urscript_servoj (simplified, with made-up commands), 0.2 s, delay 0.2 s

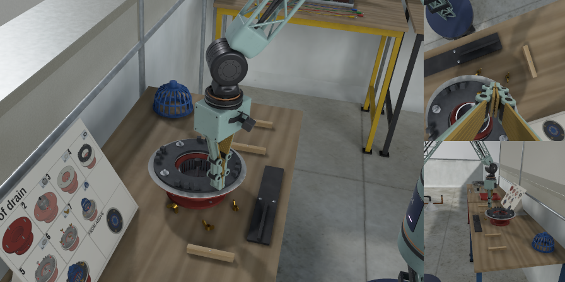R joints -21 35 110 -1 35 50, 698 255 129, 0 -1 -100, 47 88 -1, 0. Torso joints 146. Base. Camera 517 1266 931, 16 -82 -55, -97 -23 5
servoj([-0.3688, 0.6156, 1.9199, -0.0180, 0.6121, 0.8690])
rq_move(255)
set_torso([0.146])
set_base([0.000, 0.000, 0.0000])

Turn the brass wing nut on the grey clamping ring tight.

servoj([-0.3171, 0.6348, 1.8720, -0.0061, 0.6350, 0.8364])
set_base([0.000, 0.000, -0.0002])
